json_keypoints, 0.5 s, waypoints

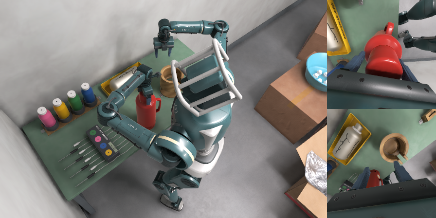R 413 -355 353, 0 -1 -100, -78 -63 0, 66. L 365 -78 297, 0 0 -100, -79 61 0, 88. Base. Camera -72 590 1444, 23 -48 -85, -87 -49 5
{"right": {"points": [412.6, -354.3, 473.3, 446.2, -328.0, 353.1, 379.0, -382.1, 353.5]}, "left": {"points": [364.5, -78.7, 416.6, 322.6, -45.5, 296.4, 407.5, -111.5, 296.7]}, "base": [0.0, 0.0, 0.000]}

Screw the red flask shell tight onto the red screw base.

{"right": {"points": [412.6, -354.5, 472.9, 446.1, -328.2, 352.7, 378.9, -382.3, 353.2]}, "left": {"points": [363.1, -78.0, 399.0, 320.6, -45.0, 279.0, 405.7, -110.8, 279.0]}, "base": [-0.2, -0.1, 0.000]}
